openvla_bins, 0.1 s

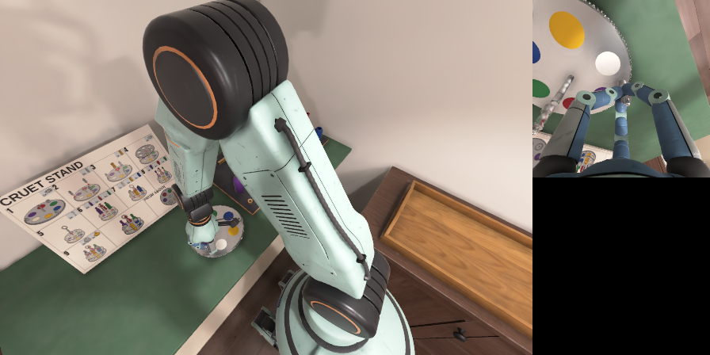R -184 218 662, -4 73 68, -39 62 -68, 4, tips 0 -6 145, 10 4 146, -12 6 146. Base. Camera 1504, 0 -62 -78

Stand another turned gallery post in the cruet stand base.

128 128 128 128 128 128 0 128 126 129 134 130 131 121 131 132 128 128 128
